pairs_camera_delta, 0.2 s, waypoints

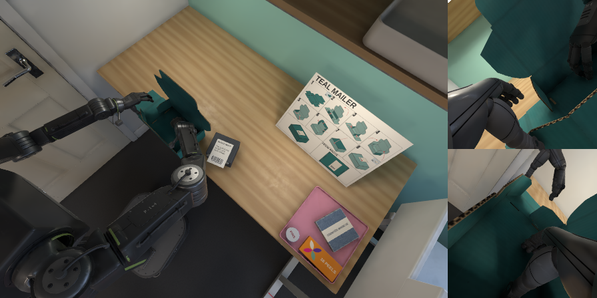R -210 -87 1013, 6 26 96, -62 -75 24, 74, tips 12 -5 105, 17 82 106, 3 81 105, -10 86 102, -23 85 87. L -369 -201 996, 32 11 94, -70 70 15, 72, tips 13 4 104, 18 -81 105, 3 -81 105, -10 -81 102, -23 -80 90. Base. Camera 1736, 1 -34 -94

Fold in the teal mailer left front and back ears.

R: position x=+0 y=+4 z=+9 rotation rx=+0.0 ry=-0.2 rz=-0.1 grip=-15 thumb thumb_x=+0 thumb_y=+6 thumb_z=+1 index index_x=+0 index_y=-1 index_z=+0 middle middle_x=+0 middle_y=+1 middle_z=+0 ring ring_x=+0 ring_y=+0 ring_z=+0 little little_x=+0 little_y=+0 little_z=+0 | L: position x=+38 y=+1 z=+1 rotation rx=-1.9 ry=-2.1 rz=+0.8 grip=-2 thumb thumb_x=+0 thumb_y=-2 thumb_z=+1 index index_x=+0 index_y=+0 index_z=+0 middle middle_x=+0 middle_y=+0 middle_z=+0 ring ring_x=+0 ring_y=+0 ring_z=+0 little little_x=-1 little_y=-2 little_z=-1 | base forward=+0 left=+0 turn_left=+0.0
